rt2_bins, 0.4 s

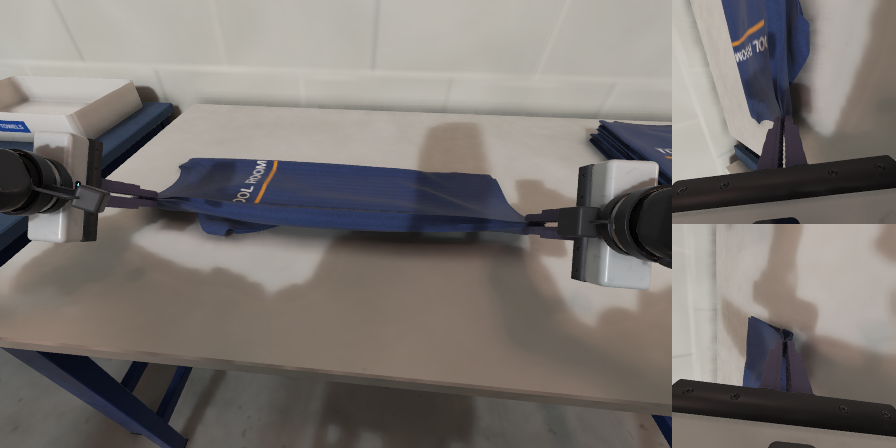R 532 -261 59, 74 0 -67, -67 0 -74, 7. L 533 371 59, 74 0 -67, -67 0 -74, 4. Base. Head 6 42. Camera 153 9 374, 74 8 -67, 10 -99 0

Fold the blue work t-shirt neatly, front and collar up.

0 100 128 110 128 128 128 240 101 128 110 128 128 128 252 128 128 128 128 128
